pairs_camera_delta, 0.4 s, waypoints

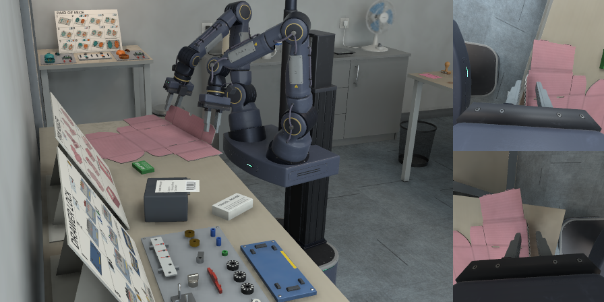R -224 -175 2155, -35 87 36, 81 8 58, 30. L -55 -79 1907, -12 99 3, -81 -8 -58, 30. Base. Camera 659, 1 -93 -35

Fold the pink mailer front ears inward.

R: position x=+0 y=+0 z=+0 rotation rx=+0.0 ry=-0.1 rz=+0.1 grip=-30 | L: position x=+0 y=+0 z=+0 grip=-30 | base forward=+0 left=+0 turn_left=+0.0
